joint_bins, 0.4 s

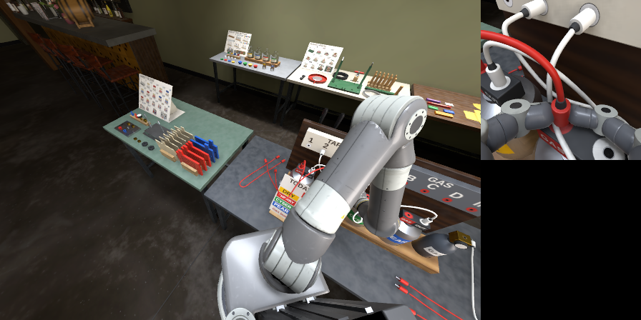R joints 47 43 -38 133 74 104 -98, 355 -397 993, 90 -10 -42, -15 -98 -10, 11, tips 0 -18 157, 30 96 176, 0 16 159, -30 108 170. Torso joints 805. Base. Camera 15 142 1669, 62 -12 -77, -19 -98 0

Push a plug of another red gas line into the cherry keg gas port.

122 116 121 130 124 123 140 33 128 117 133 128 145 117 128 145 136 128 140 118 128 128 128 128
